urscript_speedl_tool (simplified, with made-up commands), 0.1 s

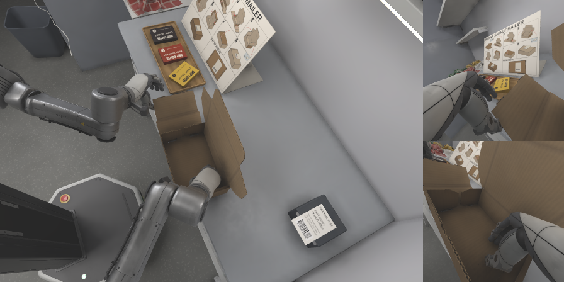R 37 800 222, -16 98 12, 67 2 74, 31, tips 15 28 134, 25 74 135, 6 76 136, -12 77 132. L -115 743 500, 33 93 18, -17 25 -95, 49, tips 13 -18 134, 25 -83 136, 7 -83 135, -11 -84 131. Base. Camera 1622, 9 90 42, 100 -10 0

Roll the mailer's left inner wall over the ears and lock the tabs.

right: speedl(in_tool([0.000, 0.000, 0.000, 0.00, 0.00, 0.00]), a=5)
right: rq_move(160)
right: set_thumb([0.000, 0.000, 0.000])
right: set_index([0.000, 0.000, 0.000])
right: set_middle([0.000, 0.000, 0.000])
right: set_ring([0.008, -0.013, -0.007])
left: speedl(in_tool([0.047, -0.016, -0.020, -0.58, -0.02, -0.32]), a=5)
left: rq_move(141)
left: set_thumb([-0.009, -0.006, 0.000])
left: set_index([0.000, 0.000, 0.000])
left: set_middle([0.000, 0.000, 0.000])
left: set_ring([0.000, 0.000, 0.000])
set_base([0.000, 0.000, 0.00])
